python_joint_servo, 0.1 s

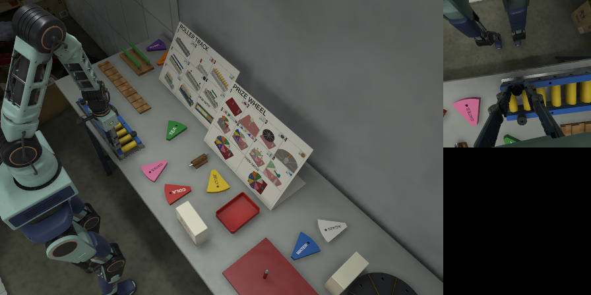R joints 3 27 22 143 -41 16 -130, 309 87 77, 0 -1 -100, -12 99 -1, 34. Torso joints 445. Base. Camera 100 -856 1223, 37 46 -80, 79 -62 1
arm.servo_j([0.056, 0.467, 0.391, 2.488, -0.708, 0.281, -2.273])
arm.gripper.move(0.034)
torso.move(0.445)
base.move(0.000, 0.000, 0.000)

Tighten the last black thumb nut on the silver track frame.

arm.servo_j([0.181, 0.493, 0.520, 2.490, -0.876, 0.320, -2.637])
